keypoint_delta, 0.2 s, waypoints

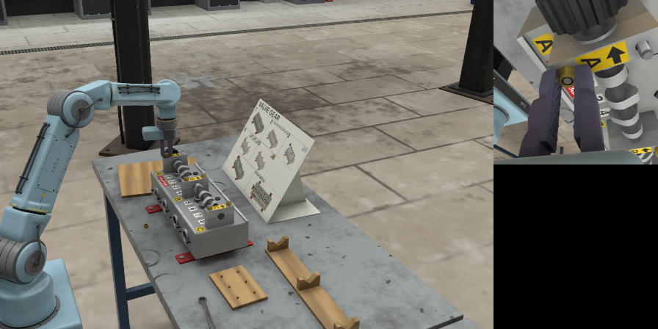R -244 740 1618, -1 100 -1, 97 1 25, 12. Base. Camera 922, 1 43 90, 100 -1 0

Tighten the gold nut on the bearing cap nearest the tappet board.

R499499495515500519486500480 B500499500
